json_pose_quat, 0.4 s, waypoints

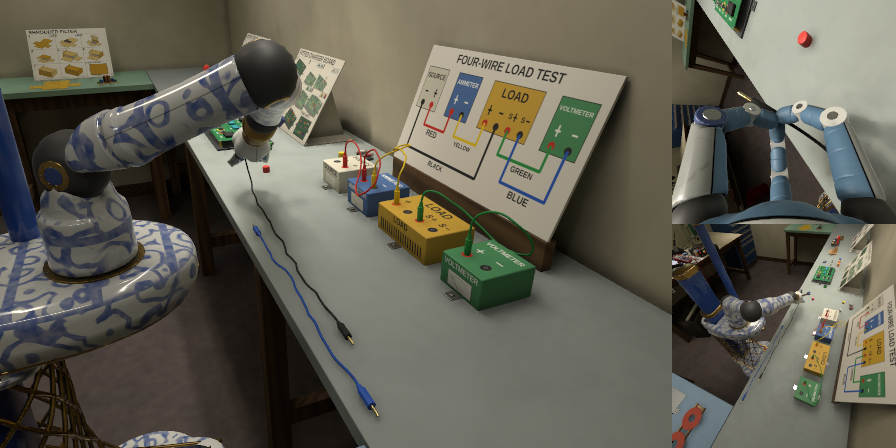R 417 367 80, 0 80 -61, 0 -61 -80, 6, tips 0 -15 128, 8 -5 135, -7 -5 135. Base. Camera 137 -855 474, 36 83 -43, 92 -40 0
{"arm": {"position": [0.417, 0.367, 0.080], "rotation": [0.444, -0.896, 0.000, 0.002], "gripper": 0.006, "thumb": [0.000, -0.015, 0.128], "index": [0.008, -0.005, 0.135], "middle": [-0.007, -0.005, 0.135]}, "base": [0.000, 0.000, 0.000]}

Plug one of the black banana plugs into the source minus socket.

{"arm": {"position": [0.449, 0.359, 0.102], "rotation": [0.287, -0.948, -0.093, -0.100], "gripper": 0.019, "thumb": [0.000, -0.009, 0.125], "index": [-0.018, -0.011, 0.112], "middle": [0.019, -0.011, 0.113]}}
